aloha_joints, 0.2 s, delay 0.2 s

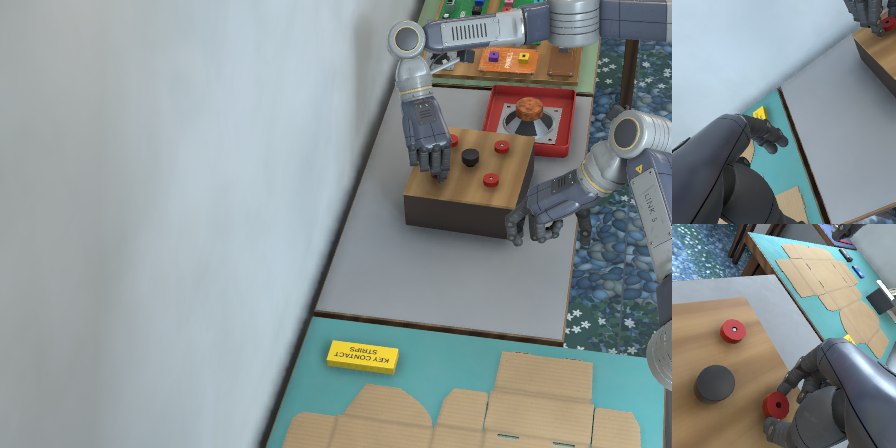R joints 7 84 -74 23 110 -96 -96, 604 -70 100, 0 1 -100, -39 92 1, 14, tips 15 26 125, 16 66 125, 6 44 74, -10 40 66, -21 39 60. L joints 57 82 -65 130 64 -100 62, 402 186 191, 0 0 -100, -100 0 0, 84, tips 15 3 125, 24 -96 125, 7 -96 125, -10 -40 66, -21 -39 59. Torso joints 511. Base. Camera 424 1342 1288, 19 -71 -67, -98 -17 -10
[1.000, 1.429, -1.139, 2.272, 1.123, -1.739, 1.088, 0.87, 0.015, 0.003, 0.125, 0.024, -0.096, 0.125, 0.007, -0.096, 0.125, -0.010, -0.040, 0.066, -0.021, -0.039, 0.059, 0.127, 1.473, -1.285, 0.401, 1.919, -1.670, -1.678, 0.14, 0.015, 0.026, 0.125, 0.016, 0.066, 0.125, 0.006, 0.044, 0.074, -0.010, 0.040, 0.066, -0.021, 0.039, 0.060, 0.511, 0.000, 0.000, 0.000]

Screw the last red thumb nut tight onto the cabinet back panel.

[1.001, 1.429, -1.137, 2.272, 1.124, -1.739, 1.088, 0.87, 0.015, 0.003, 0.124, 0.024, -0.096, 0.125, 0.007, -0.096, 0.125, -0.010, -0.040, 0.067, -0.021, -0.039, 0.060, 0.419, 1.408, -1.349, 0.948, 1.830, -1.254, -0.962, 0.00, 0.016, 0.039, 0.121, 0.017, 0.053, 0.122, 0.006, 0.044, 0.071, -0.010, 0.040, 0.063, -0.021, 0.039, 0.057, 0.511, 0.000, 0.000, 0.000]
